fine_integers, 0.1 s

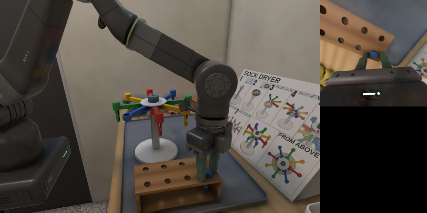R 618 -219 92, 0 0 -100, 87 50 0, 38. Base. Camera 461 -539 396, 13 92 -36, 99 -16 -4
61821,-21939,9248,15699,27204,13,3796,0,0,0

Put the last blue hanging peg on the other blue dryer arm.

61848,-21941,8861,15693,27193,18,3796,0,-1,0
